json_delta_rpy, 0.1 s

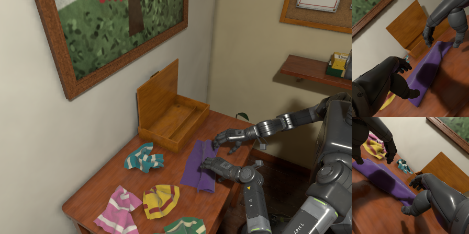R 447 1 82, 39 13 -91, 83 39 41, 66, tips 15 8 124, 21 88 125, 4 90 125, -12 89 121, -28 96 106. L 436 157 82, 39 -13 -91, -85 32 -41, 67, tips 15 -6 125, 21 -86 126, 4 -90 126, -13 -90 121, -28 -95 107. Camera 237 894 982, 37 -69 -62, -88 -47 0

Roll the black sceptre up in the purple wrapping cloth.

{"right": {"position": {"x": 9.3, "y": 1.2, "z": 1.2}, "rotation": {"roll": -0.7, "pitch": 0.7, "yaw": 1.4}, "grip": 0.58, "thumb": {"thumb_x": 0.5, "thumb_y": 8.3, "thumb_z": -0.5}, "index": {"index_x": 0.0, "index_y": -1.3, "index_z": 0.5}, "little": {"little_x": -0.2, "little_y": -2.5, "little_z": 0.0}}, "left": {"position": {"x": 4.6, "y": -0.8, "z": 1.2}, "rotation": {"roll": 0.6, "pitch": 1.0, "yaw": 3.1}, "grip": 0.66, "thumb": {"thumb_x": -0.4, "thumb_y": -5.8, "thumb_z": -0.8}, "index": {"index_x": 0.0, "index_y": 2.2, "index_z": -0.4}, "middle": {"middle_x": 0.0, "middle_y": -2.3, "middle_z": -0.4}, "little": {"little_x": 0.5, "little_y": 2.0, "little_z": 0.1}}}
